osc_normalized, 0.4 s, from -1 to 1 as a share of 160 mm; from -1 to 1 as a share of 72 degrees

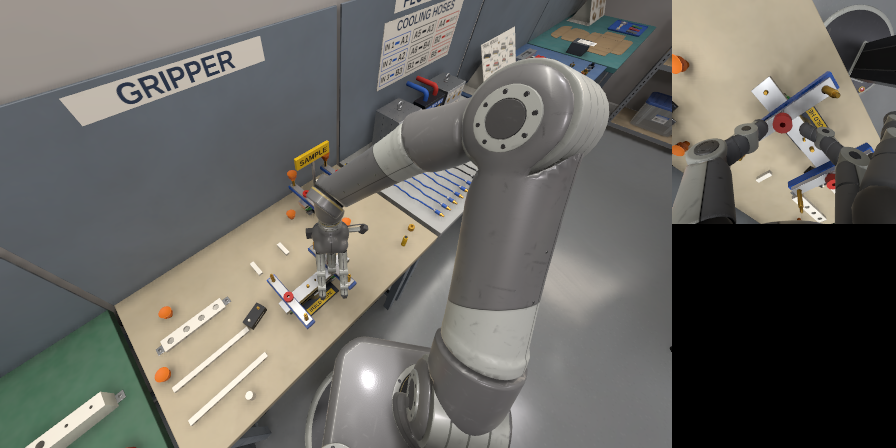R 412 252 999, 0 0 -100, -97 -23 0, 42, tips 0 -34 175, 30 125 157, 0 32 178, -30 124 157. Base. Camera 13 169 1725, 59 10 -80, 17 -99 0

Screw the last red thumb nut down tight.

[0.006, 0.000, -0.081, 0.000, 0.000, 0.000, 0.44, 0.000, 0.000, 0.000, 0.000, 0.000, 0.000, 0.000, 0.000, 0.000, 0.000, 0.000, 0.000, 0.000, 0.000, 0.000]
